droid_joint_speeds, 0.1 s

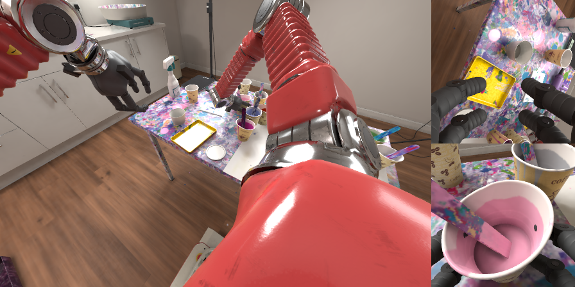R joints -43 123 -7 97 60 -68 -122, 365 -745 42, -16 -81 -56, -98 19 0, 61, tips 18 -38 147, 18 39 147, -18 34 147, -18 -36 147. L joints 100 -9 -71 80 -105 78 25, 499 -267 282, 26 -50 -83, 38 -74 56, 33, tips 18 25 147, 18 -25 146, -18 -25 147, -18 25 147. Torso joints 325. Camera 103 -66 506, 36 -56 -74, -84 -54 0

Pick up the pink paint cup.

[0.10, 0.01, -0.05, 0.05, 0.02, -0.02, -0.03, 0.66, 0.000, 0.014, -0.002, 0.000, -0.014, 0.000, 0.000, -0.019, -0.003, 0.000, 0.017, -0.002, 0.00, 0.00, 0.00, 0.01, 0.00, 0.00, 0.00, 0.73, 0.000, 0.000, 0.000, 0.000, 0.000, 0.000, 0.000, 0.000, 0.000, 0.000, 0.000, 0.000, 0.000]
